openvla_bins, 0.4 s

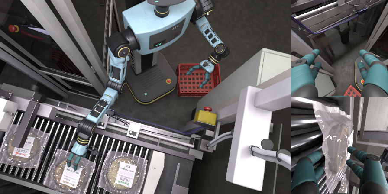R -358 340 1028, -36 89 27, -18 22 -96, 42, tips 18 -32 130, 19 26 130, -19 25 130, -19 -33 130. L 306 -110 1239, -59 70 41, -63 -71 31, 95, tips 18 56 131, 19 -56 131, -19 -56 131, -19 56 131. Camera 2010, 1 -24 -97

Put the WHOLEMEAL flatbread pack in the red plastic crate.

127 130 128 128 128 128 0 128 154 116 128 95 106 128 95 107 128 161 107 128 128 128 128 128 128 217 128 128 128 128 128 128 128 128 128 128 128 128
